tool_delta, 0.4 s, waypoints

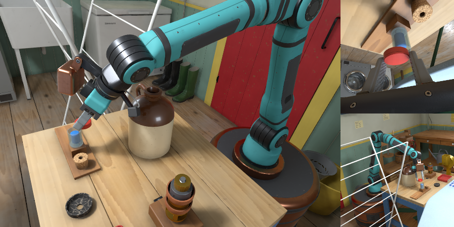R -197 362 473, -58 82 5, -8 0 -100, 41. Camera 1263, 6 56 83, 99 -10 0

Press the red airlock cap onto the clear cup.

R503501501500500500490
